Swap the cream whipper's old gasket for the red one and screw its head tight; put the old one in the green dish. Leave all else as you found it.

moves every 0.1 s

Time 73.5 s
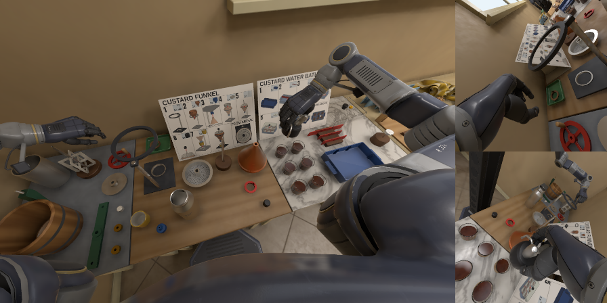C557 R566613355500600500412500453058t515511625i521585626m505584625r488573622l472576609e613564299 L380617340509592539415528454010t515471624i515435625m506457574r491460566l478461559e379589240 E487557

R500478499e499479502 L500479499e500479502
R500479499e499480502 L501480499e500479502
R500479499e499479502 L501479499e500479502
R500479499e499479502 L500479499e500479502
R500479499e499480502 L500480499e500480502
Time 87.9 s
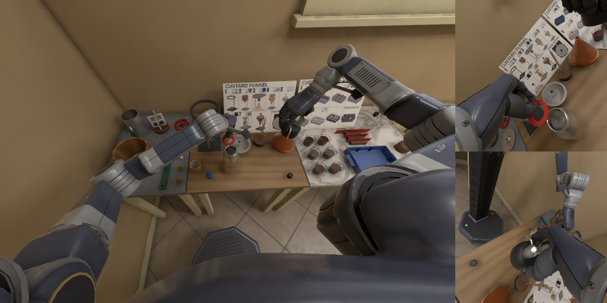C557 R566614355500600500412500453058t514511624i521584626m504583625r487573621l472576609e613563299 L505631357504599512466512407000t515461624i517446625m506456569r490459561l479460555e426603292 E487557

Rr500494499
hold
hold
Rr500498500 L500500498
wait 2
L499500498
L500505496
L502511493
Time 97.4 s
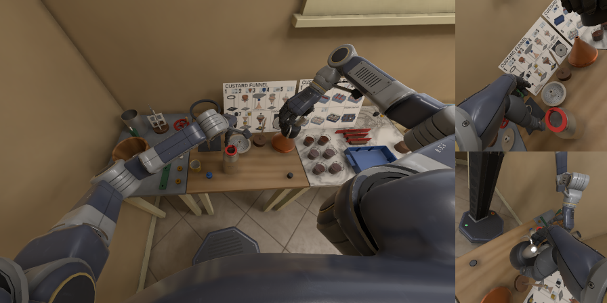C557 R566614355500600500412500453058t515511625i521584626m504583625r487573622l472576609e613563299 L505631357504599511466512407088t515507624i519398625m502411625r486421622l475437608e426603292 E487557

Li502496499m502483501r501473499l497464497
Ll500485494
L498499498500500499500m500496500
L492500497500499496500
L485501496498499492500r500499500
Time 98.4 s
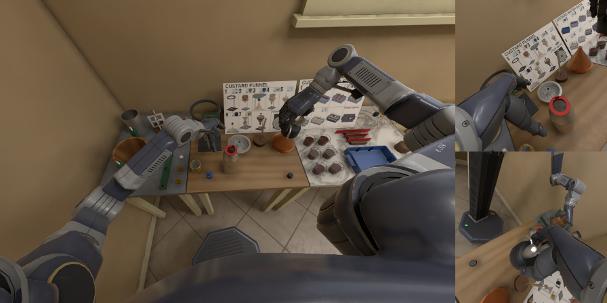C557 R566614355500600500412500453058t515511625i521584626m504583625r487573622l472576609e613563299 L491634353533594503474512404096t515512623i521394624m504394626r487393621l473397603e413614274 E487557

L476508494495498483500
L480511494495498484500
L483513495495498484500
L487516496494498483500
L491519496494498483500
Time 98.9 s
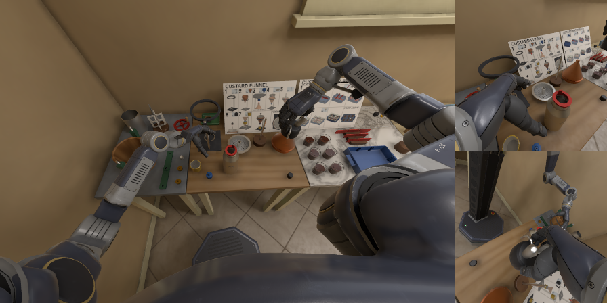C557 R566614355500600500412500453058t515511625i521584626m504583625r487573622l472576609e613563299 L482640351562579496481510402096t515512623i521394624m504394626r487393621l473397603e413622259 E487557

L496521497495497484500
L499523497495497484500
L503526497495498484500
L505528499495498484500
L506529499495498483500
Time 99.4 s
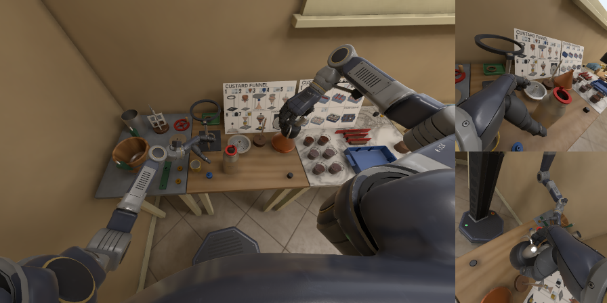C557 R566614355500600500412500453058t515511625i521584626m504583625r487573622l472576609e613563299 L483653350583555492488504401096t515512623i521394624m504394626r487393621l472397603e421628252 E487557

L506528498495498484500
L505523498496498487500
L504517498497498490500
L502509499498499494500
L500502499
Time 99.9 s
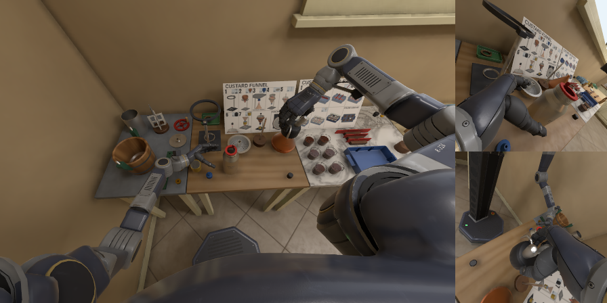C557 R566614355500600500412500453058t515511625i521584626m504583625r487573622l472576609e613563299 L486664350594534492491500400096t515512623i521394624m504394626r487393621l472397603e427630253 E487557

hold
hold
R487498497500504500500 L507502498
R474498495500508500500 L516505497
R463499494500511500500e500501501 L524508496e505501504
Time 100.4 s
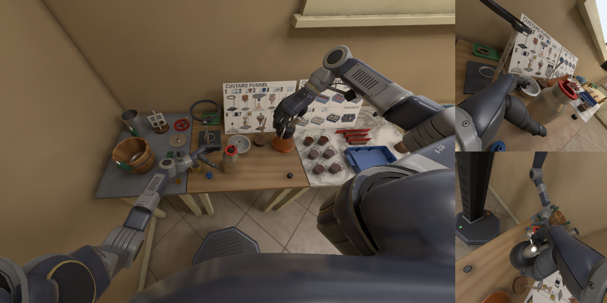C557 R559614354500600500408500461058t515511625i521584626m504583625r487573622l472576609e613564299 L491665350594534492491500400096t515512623i521394624m504394626r487393621l472397603e428630253 E487557

R454499494501514500500e499499502 L529510496e507500505
R450498493501515500500e497499504 L529510496e509500506
R450498492500516501500e495499507 L526509496e509500506
R450499493500516501500e494497508 L522508497
R450499493500516500500e490495513 L518506497
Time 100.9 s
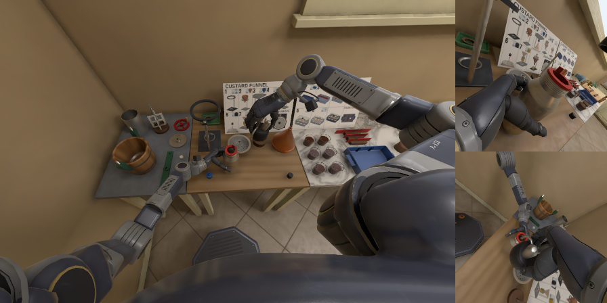C557 R532614351500600500401500489058t515511625i521584626m504583625r487573622l472576609e611562301 L506671348594534491491499400096t515512623i521394624m504394626r487393621l472397603e432631256 E487557

R450498493501516500500e488490516 L513504498
R451499493501515501500e486488517 L509503498
R456504493501515501500e484487517 L504501498
R464510494501515500500e484490516
R476516496500513500500e486494513
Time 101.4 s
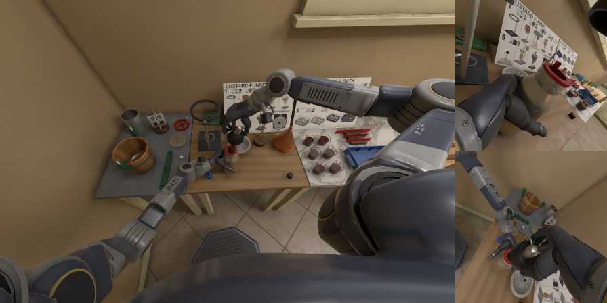C557 R509618348501600500402501518058t515511625i521584626m504583625r487573622l472576609e604556310 L510672348594534492491500400096t515512623i521394624m504394626r487393621l472397603e434631257 E487557

R486521498500511501500e491497508
R494527499501511501500t506555479i498465492m502480495e495501505
R499528498501510500500e496503504
R500524498501508500500e495505504
R499518498501506500500t505556478e495505504
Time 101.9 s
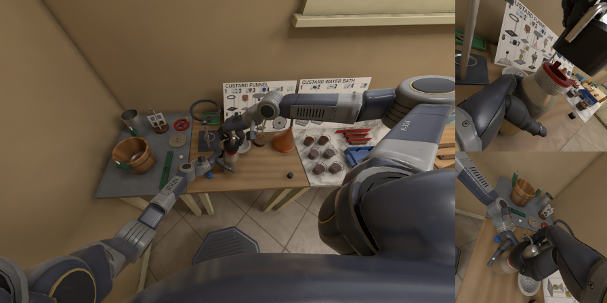C557 R506632348500600500407500536058t516511625i520584626m504583625r487573622l472576609e600555313 L510672348594534492491500400096t515512623i521394624m504394626r487393621l472397603e434630257 E487557

R499509499e497501503
R500502499500501500500
hold
Li500501500
hold
hold
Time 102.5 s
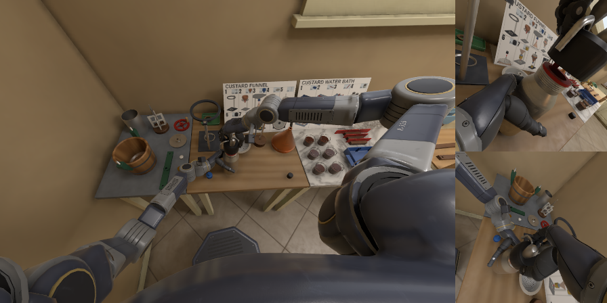C557 R507634348500600500407500537058t516511625i520584626m504583625r487573622l472576609e600556314 L510672348594534492491500400096t515512623i521395624m504394626r487393621l472397603e434631257 E487557

Li500499500
R500499499
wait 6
Li500501501
hold
hold
hold
Li500499500
hold
hold
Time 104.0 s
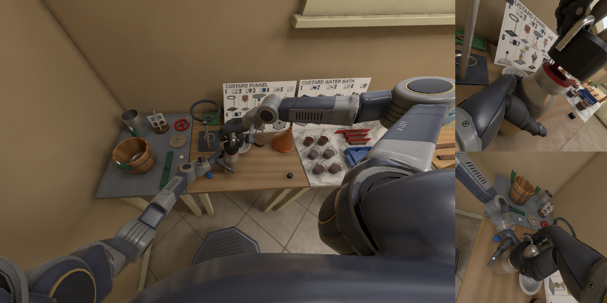C557 R507634348500600500407500537058t516511625i520584626m504583625r487573622l472576609e600556313 L510672348594534492491500400096t515512623i521393624m504394626r487393621l472397603e434631257 E487557

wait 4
Rt504556478m501479495r500499500 Li500501501
hold
hold
hold
Li500499500
hold
hold
hold
R500503498501500501500
R501508498502500502500
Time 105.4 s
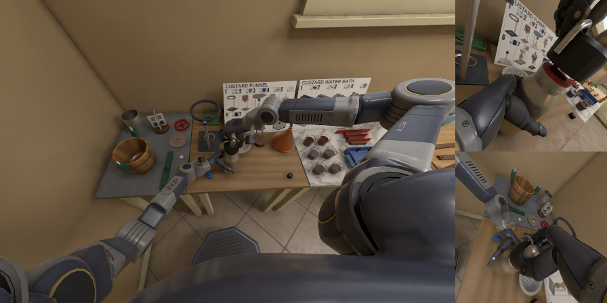C557 R507635348499600501407499537058t515511624i520584626m504583625r487573622l472576609e600557313 L510672348594534492491500400096t515512623i521393624m504394626r487393621l472397603e434631257 E487557

R501509499502500501500 Li500501501
R500508499
R499507498
R499507498 Lt500490502i500507501m500504500r500505500l500504502
R499505499 Lt500482502i500516501m500512500r500512500l500510505
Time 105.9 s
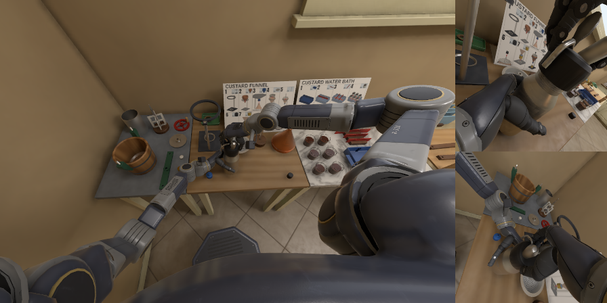C557 R507640348499600502407498537058t515511624i520584626m504583625r487573622l472576609e601561313 L510672348594534492491500400094t515507624i521400625m504396626r487396622l473401605e434631257 E487557

R499504499 Li500515501r500512500l500510505
Re498500503 Lt500488500i500512500m500511500r500512500l500511503
Lt500503500i500499500m500511500r500512500l500511502
Li500498500m500512500r500512500l500505501
Lm500512500r500499500l500500501
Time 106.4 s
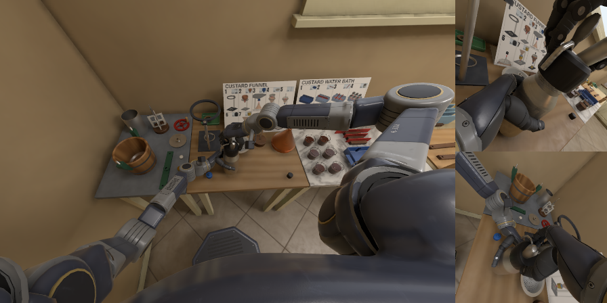C557 R507640348499600502407498537058t515511624i520584626m504583625r487573622l472576609e600560314 L510672349594534492491500400076t515502624i521409625m504413626r487411622l472412609e434631258 E487557

Lt501474499i500512500m500501499r500501500l500501500
Lt503451492i499524498m500505498r500503500l500502500
Lt505439483i499531496m500513497r501508500l500503501
Lt504445484m500517497r501510500l500508502
Lt504447484
Ll501507502
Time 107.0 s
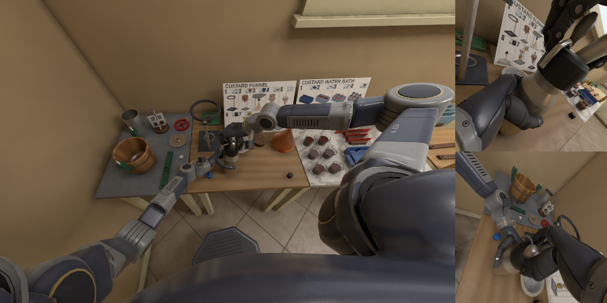C557 R507640348499600502407498537058t515511624i519584626m504583625r487573622l472576609e599560314 L510672348593535492491500400065t516493624i521414625m504412625r487409621l472411609e434631258 E487557

hold
hold
R500503498500510500500e504513496
R500503498500521500500e507526493 Ll501505501
R500503497500529500500e506546489
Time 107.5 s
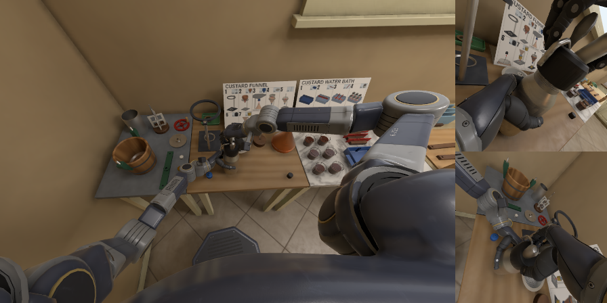C557 R507640348499600502414498551058t514511624i520584626m504583625r487573622l472576609e601565313 L510672348593535492491501400065t516493624i521414625m504412625r487409621l472410609e434631258 E487557

R500503498500536500500e499563487
R501502500500541500500 Lt503447484l501506502
R501502500500547500500
R501502500501551500500t504547486i500471495m501482496
R501502499501546499500t501519498i500489499m500493499r500499500e459528514 Lt503447485l501505501
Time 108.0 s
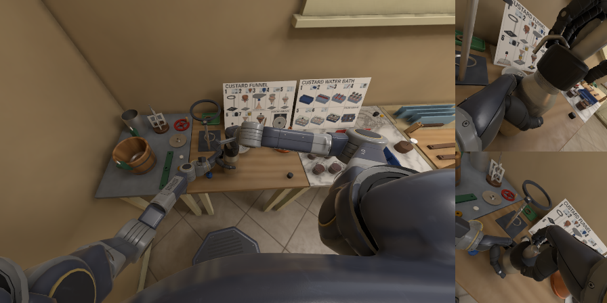C557 R507640348500600502477498597058t513511624i520584626m504584626r487574622l472576609e591593312 L510672348593535492491500400065t516493624i521414625m504412625r488410622l472410609e434631258 E487557

R501502499500536499500t500499500i499501500m500501500r500501500l500501500
R502501499500521499500t500498500i499502500m500502500r500502500l500502500
R502501498501508499500t500498499i499503500m500503500r500504500l500504500
Rt500497499i499504500m500504500r500505500l500505500
Rt501488499i500511500m500510500r500516499l501512500
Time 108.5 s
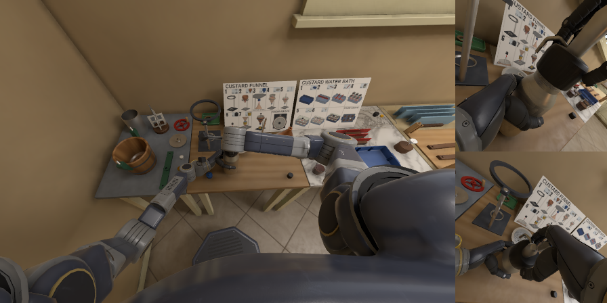C557 R507641348502600502512497599066t513507624i520589626m504587626r487578622l472580609e581598315 L510672348593535492491501400065t516493624i521415625m504412625r488410622l472411609e434631257 E487557

Rt501488500i500513500m500512500r500518499l500514498
Rt501493500i501509499m500506499 Lt501446484m501515497
R499499499499500500500t501500501i501500500m500499500r501505500l500506498
R499499500498500501500i501496500m500497500
R498495501498498502500i500494500
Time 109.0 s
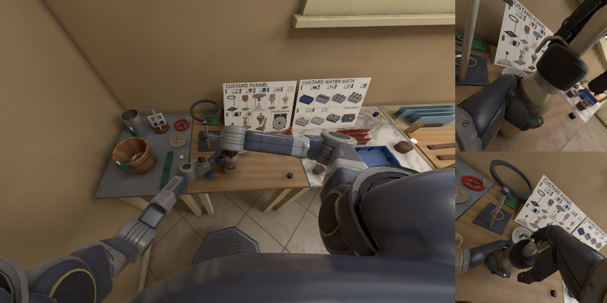C557 R507641348501600501512499599084t515498624i521599626m504595625r488595622l473594608e581598315 L510672348593535492491500400065t516493624i521415625m505412625r488410622l472411609e434631257 E487557

R499484500499491501500t500501500
R500479499500480500500i500498500e519483500
R500486499500465500500e533480491
R500496499500455500500e540479483
R500499499500453501500e536477483
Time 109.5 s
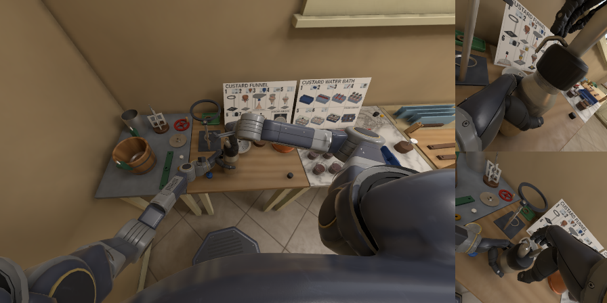C557 R507634348501600500462501593081t515499624i521595625m504595625r488595622l473595607e594589311 L510672348593535492491500400065t516493624i521415625m505412625r488410622l472411609e434631257 E487557

R500500498499454501500e527468491
R500500499500458501500 Lt500446485l502504501
R500499500500462501500
R500499500500464500500
R499499500500464501500
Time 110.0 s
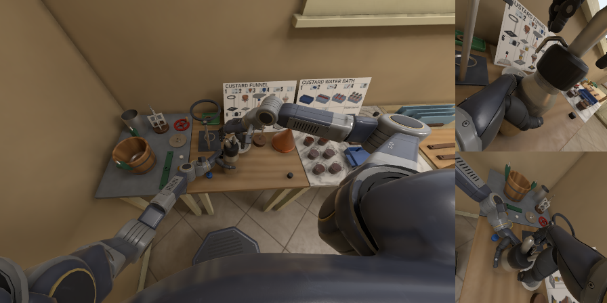C557 R507634348501600500408501538081t515499624i521595626m504595625r488595622l473595607e602576309 L510672348593535492491500400065t516493624i521415625m505412625r488410622l473410609e434631257 E487557

R499499499500462501500
R499500499500459500500
R499500499500454500500e473506520
R499500498500450500500
R499499499500449500500e459496527
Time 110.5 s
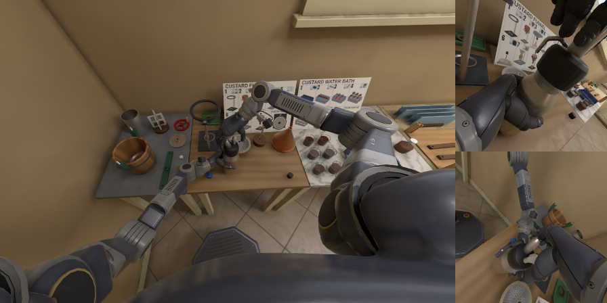C557 R507634348500600500410500457081t515499624i521595626m504595625r488595622l473595607e590580317 L510672348593535492491500400065t516493624i521415625m505412625r488410622l473410609e434631257 E487557

R499500498500448500500
R499499498500448500500e452484525
R499505499500455499500
R500516500501469499500
R500522499501482499500t500508500i500493500m500493500r500493500l500492502e479504504
